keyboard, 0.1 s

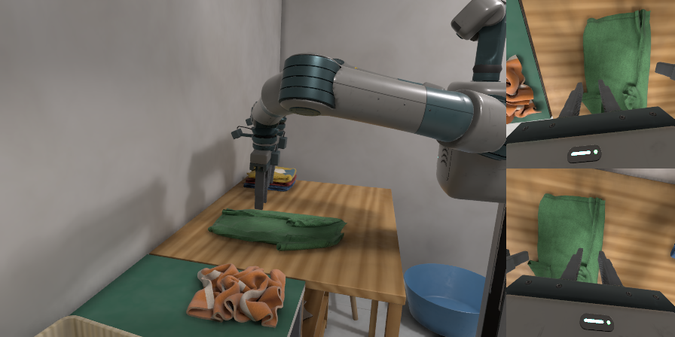R 55 354 1246, -9 99 4, 30 -1 95, 38. L 28 365 1061, -3 99 10, 24 -9 97, 38. Base. Camera 1254, 0 24 97, 100 -1 0

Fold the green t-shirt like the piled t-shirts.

R> d14 f1 s14 l1 L> a17 f1 w5 e1 j1
